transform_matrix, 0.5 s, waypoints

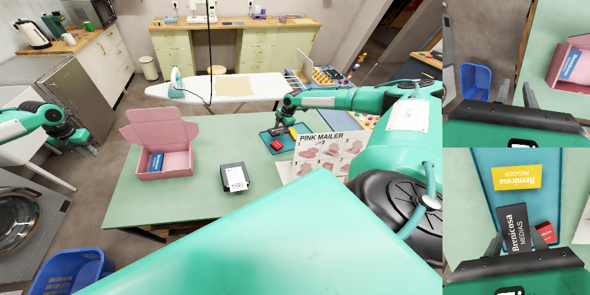R 535 -610 65, 0 1 -100, -99 14 0, 56. L 678 306 188, -1 1 -100, -31 -95 -1, 29. Base. Head -25 52. Camera 124 -34 687, 56 -27 -79, -43 -90 0
right matrix: -0.140 -0.990 0.003 0.535 -0.990 0.140 0.005 -0.610 -0.006 -0.002 -1.000 0.065; gripper: 0.056
left matrix: 0.949 -0.314 -0.006 0.678 -0.314 -0.949 0.011 0.306 -0.009 -0.008 -1.000 0.188; gripper: 0.029
base: 0.000 0.000 0.000
head: -0.444 0.903

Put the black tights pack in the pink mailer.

right matrix: -0.124 -0.992 0.003 0.560 -0.992 0.124 0.006 -0.555 -0.007 -0.003 -1.000 0.136; gripper: 0.047
left matrix: 0.949 -0.315 -0.006 0.678 -0.314 -0.949 0.010 0.306 -0.009 -0.007 -1.000 0.189
